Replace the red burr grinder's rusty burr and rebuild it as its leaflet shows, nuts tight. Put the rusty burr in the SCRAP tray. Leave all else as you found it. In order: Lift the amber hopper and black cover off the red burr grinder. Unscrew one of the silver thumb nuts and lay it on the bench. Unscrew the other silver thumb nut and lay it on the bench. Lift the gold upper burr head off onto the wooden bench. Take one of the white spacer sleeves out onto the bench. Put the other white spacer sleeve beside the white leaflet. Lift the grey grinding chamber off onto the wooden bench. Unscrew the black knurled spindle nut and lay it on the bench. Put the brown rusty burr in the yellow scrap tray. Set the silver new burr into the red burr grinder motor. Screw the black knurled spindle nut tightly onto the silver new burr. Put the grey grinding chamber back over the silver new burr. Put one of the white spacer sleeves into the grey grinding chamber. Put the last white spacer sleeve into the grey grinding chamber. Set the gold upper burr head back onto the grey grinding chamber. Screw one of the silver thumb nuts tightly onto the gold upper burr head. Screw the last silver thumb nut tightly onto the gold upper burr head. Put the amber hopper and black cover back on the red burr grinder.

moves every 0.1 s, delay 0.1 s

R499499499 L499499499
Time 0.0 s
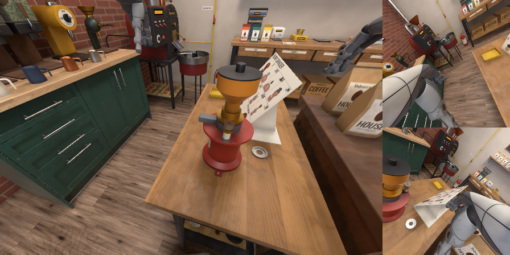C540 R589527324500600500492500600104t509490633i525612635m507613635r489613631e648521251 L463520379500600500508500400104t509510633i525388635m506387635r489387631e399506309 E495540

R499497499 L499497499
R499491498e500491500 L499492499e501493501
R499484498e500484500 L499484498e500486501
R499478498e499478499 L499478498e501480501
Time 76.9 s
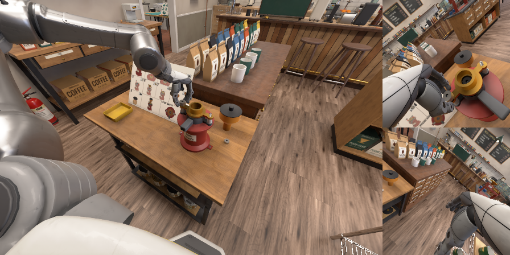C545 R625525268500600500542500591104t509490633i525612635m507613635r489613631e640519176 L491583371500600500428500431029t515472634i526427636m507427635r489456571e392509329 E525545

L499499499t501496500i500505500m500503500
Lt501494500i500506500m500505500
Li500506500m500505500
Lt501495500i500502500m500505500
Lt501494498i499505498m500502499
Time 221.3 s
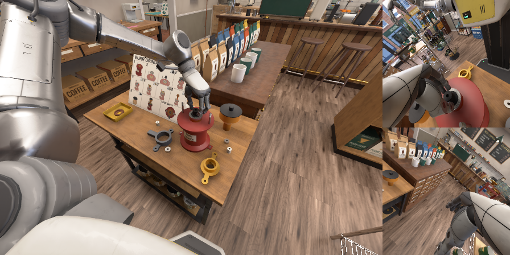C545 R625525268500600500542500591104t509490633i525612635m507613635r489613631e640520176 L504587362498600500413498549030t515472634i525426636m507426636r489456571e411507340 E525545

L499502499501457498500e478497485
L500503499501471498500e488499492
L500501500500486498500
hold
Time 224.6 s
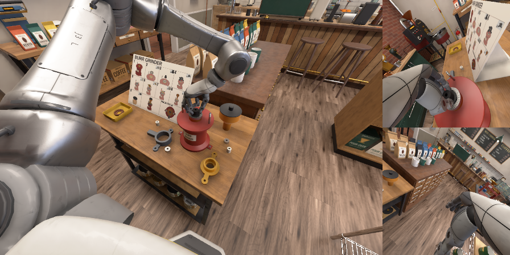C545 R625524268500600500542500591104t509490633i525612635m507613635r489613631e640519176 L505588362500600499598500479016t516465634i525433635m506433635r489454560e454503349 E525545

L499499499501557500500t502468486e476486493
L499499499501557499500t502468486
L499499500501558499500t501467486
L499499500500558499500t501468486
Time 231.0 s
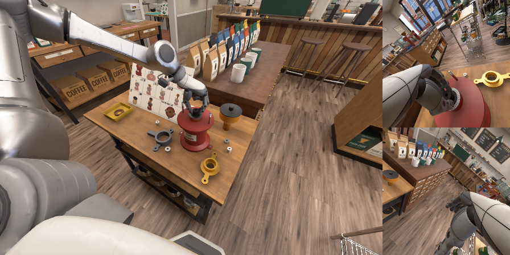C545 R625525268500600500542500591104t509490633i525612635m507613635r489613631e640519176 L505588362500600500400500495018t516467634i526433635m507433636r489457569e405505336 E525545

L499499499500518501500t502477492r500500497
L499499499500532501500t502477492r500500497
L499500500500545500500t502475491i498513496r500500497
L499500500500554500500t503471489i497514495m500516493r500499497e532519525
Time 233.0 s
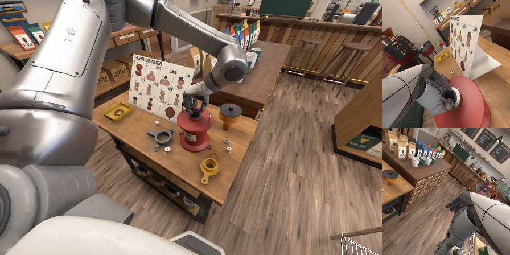C545 R625525268500600500542500591104t509490633i525612635m507613635r489613631e640519176 L505588362499600499581500442016t516466634i525433635m505434635r489453560e448499346 E525545

L499499499501558499500t502468486
L498499499500558499500t502468486
L498499499500557499500t502467486
L498500499500557499500t502467486e440510486
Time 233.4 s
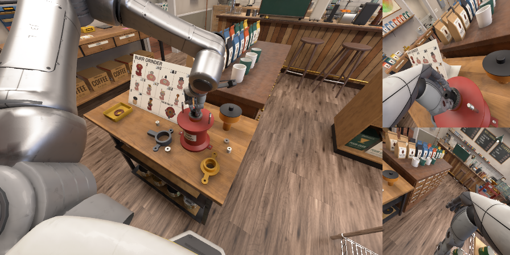C545 R625525268500600500542500591104t509490633i525612635m507613635r489613631e640519176 L505588361499600499508499400016t516466634i525433635m505434635r489453560e426500343 E525545

L498500499500556498500t502467486
L498500499500553498500t502467486
L498499499500545498500t501468486
L498499499500532498500t501468486e478513493
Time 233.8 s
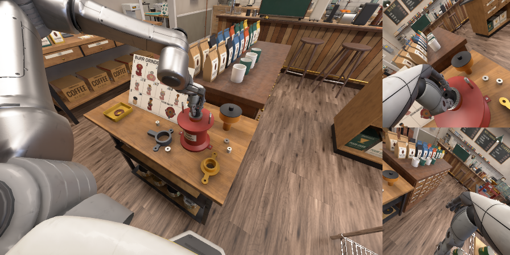C545 R625525268500600500542500591104t509490633i525612635m507613635r489613631e640519176 L505588361498600500440499420016t516466634i525433635m505434635r489453560e410505339 E525545

L499499500500517498500t501468486
Lt501468486
Lt501468486
Lt500468487
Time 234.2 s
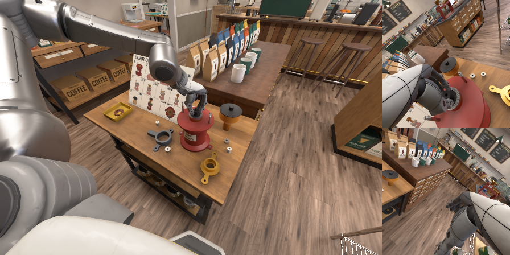C545 R625525268500600500542500591104t509490633i525612635m507613635r489613631e640519176 L505588361499600501419499442016t516466634i525433635m505434635r489453560e403508337 E525545

Lt499480493i499511497m501510496
L499499499500499499500t500495499i500503499m500502499
Lt500501500i500499500m499500500
Lm499500500
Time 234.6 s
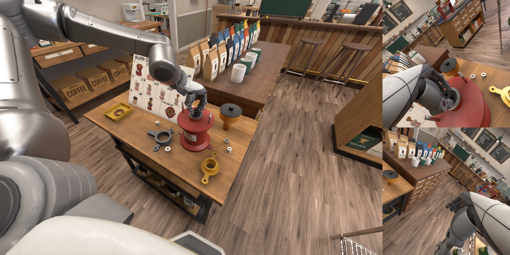C545 R625525268500600500542500591104t509490633i525612635m507613635r489613631e640519176 L505588361500600500419500441017t516467634i525432635m506433636r489453560e403508337 E525545

L499499499500496500500i499499500m500500499
L499498499499484500500t500500499m500499500
L499496498499470500500t500503500i500497500m500496500
L500495499500456501500t499506500i500494500m501493500r500502504e532490513
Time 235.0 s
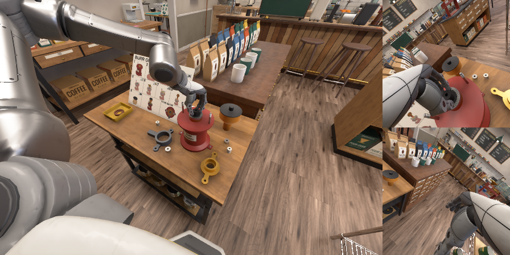C545 R625525268500600500542500591104t509490633i525612635m507613635r489613631e640519176 L505588361500600499430499428021t516468634i525430635m505431636r489453560e407505337 E525545

L501495499501447501500t499504500i500494499m502494499r500501506e548486517
L501497500501443501500i500497500m502497500r500501506
L501498499501442501500i501501500m501500500r500501506
L501499499501443502500r500502505e564495514
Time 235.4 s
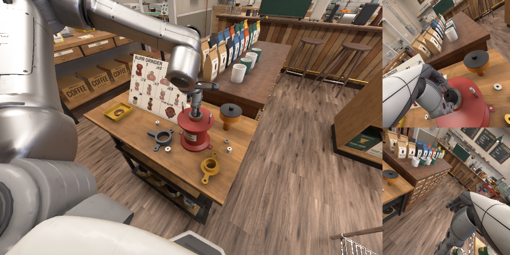C545 R625525268500600500542500591104t509490633i525612635m507613635r489613631e640519176 L505587362501600498492499400032t515473634i525424635m506425635r489455566e422501343 E525545

L500499499501443502500t500500501m500501500e561494508
L500499499500442502500
L499499500500442501500e541508507
L498500500500443501500
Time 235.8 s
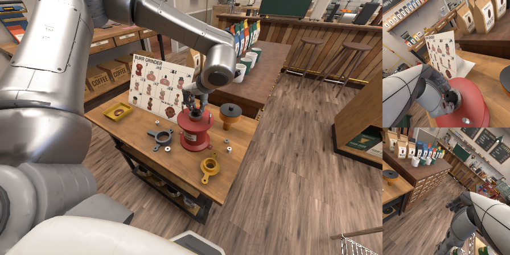C545 R625525268500600500542500591104t509490633i525612635m507613635r489613631e640519176 L505586361501600500571499429031t515473634i526426635m507426635r489457571e445500347 E525545

L498500500499443501500e524512506
L499500500499443500500
L499500500500442500500e505516507
L498501500499442500500
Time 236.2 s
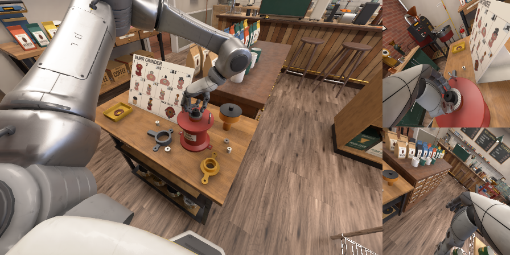C545 R625525268500600500542500591104t509490633i525612635m507613635r489613631e640519176 L505586362500600500600500508030t515473635i526426635m507426635r489457571e454505349 E525545

L498500500499443500500
L498500500500443499500e478513505
L497500500500442499500
L497499500499442499500
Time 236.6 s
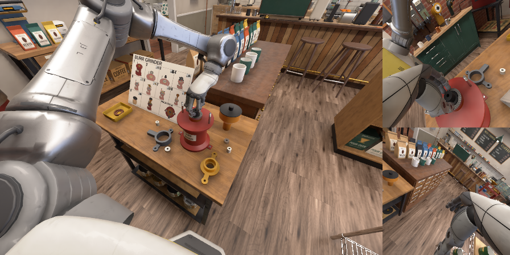C545 R625524268500600500542500591104t509490633i525612635m507613635r489613631e640519176 L505587362499600501558500581030t515473635i526426635m507426635r489457571e449511351 E525545

L497499500499443499500e458502496
L498499499500443498500
L498499499500442498500
L498499499500442498500
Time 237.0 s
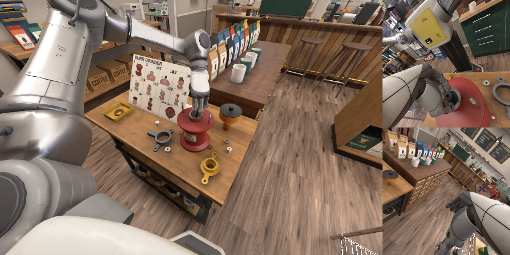C545 R625525268500600500542500591104t509490633i525612635m507613635r489613631e640520176 L505587362499600501476499597030t515473635i526426635m507426635r489457571e431512350 E525545

L498498499500442498500e454490478
L498498499500442498500
L498499499500445498500e464493478
L499502499501454498500e473498484
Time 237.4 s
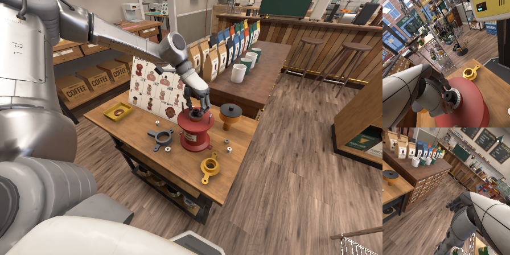C545 R625525268500600500542500591104t509490633i525612635m507613635r489613631e640519176 L505587362498600500410498544030t515473635i526426635m507426635r489457571e412507341 E525545

L500504499501467498500e486499491
L500502499500484498500e495499496
L500500499500495499500
hold
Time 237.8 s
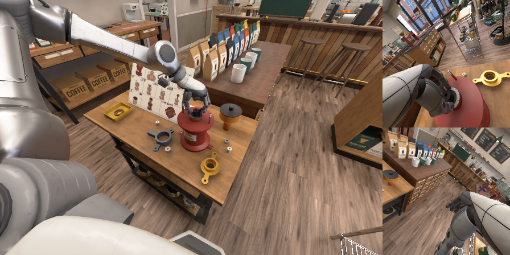C545 R625525268500600500542500591104t509490633i525612635m507613635r489613631e640519176 L505588362500600500400500496030t515473635i526426635m507426635r489457571e405506336 E525545

hold
Lt501497500i500502500m500503500
Lt501494500i500504500m500505500
Li500504500m500505500
Lt501495500i500504500m500505500
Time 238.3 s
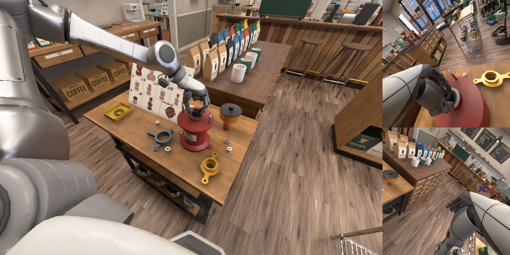C545 R625524268500600500542500591104t509490633i525612635m507613635r489613631e640519176 L505588362500600500400500495023t515469635i526429635m507430636r489457571e405505336 E525545

Lt500500499i500504500m500501499
Li500504500m500500499
Lt501490497i499503499m500505498
Lt502477493i498508497m500511496r500500497
L499499499500504500500t502477493i498508497m500511496
L499499499500517500500t502475492i498510497m499512496r500500497
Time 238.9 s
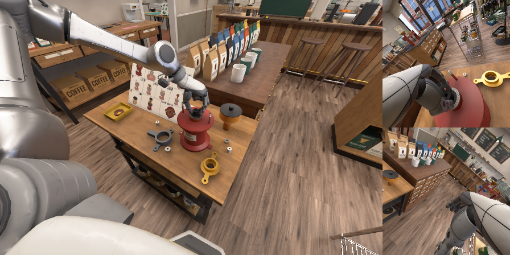C545 R625524268500600500542500591104t509490633i525612635m507613635r489613631e640519176 L505588362500600500400500496018t516466634i525432635m507432635r489457569e405506336 E525545

L499499500500531500500t502475491i498511496m499512495r500500497
L499500500500544500500t503473490i498513496m499514494r500500497
L500500500500553500500t503470488i498515495m500515493r500500497
L500500500500557500500t503467486i498517494m500517492r500499497
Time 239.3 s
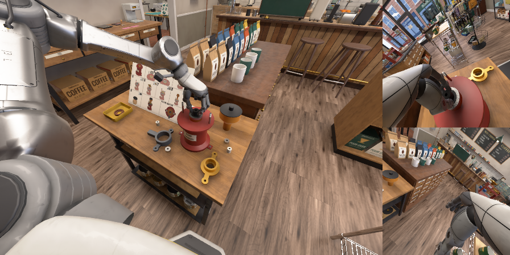C545 R625524268500600500542500591104t509490633i525612635m507613635r489613631e640519176 L504588362500600500407500537017t516465634i525431635m506432635r489457566e408513341 E525545

L500500500500557500500t503467486r500499497
L500500499500557501500t503467486r500499497e553506520
L500500499500557501500t503467485r500499498
L501499499500557501500t503467485
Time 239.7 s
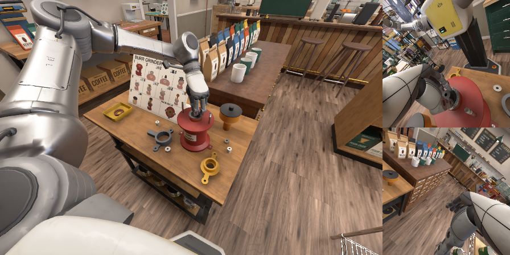C545 R625525268500600500542500591104t509490633i525612635m507613635r489613631e640519176 L504588362501600500468500595016t516465634i526432635m506432635r489456562e426519351 E525545

L500499499501557501500t503467485r500498499
L500500498502558502500t503467485e545493503
L500500498502558502500t503467486e541487499
L500499498501557501500t503467485e535474492
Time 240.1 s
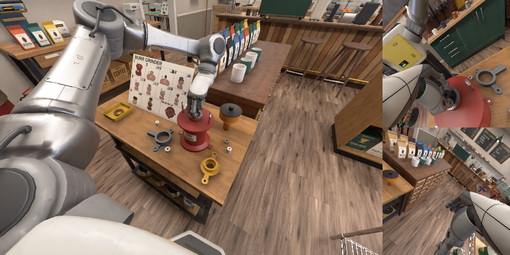C545 R625525268500600500542500591104t509490633i525612635m507613635r489613631e640519176 L505589362502600500552500586016t516465634i526433635m506432635r489454560e444518354 E525545

L499499498501557501500t503467486e529466487
L499499498501558501500t503467486
L499499498501557501500t502467486e506479491
L498499499501557500500t502467486
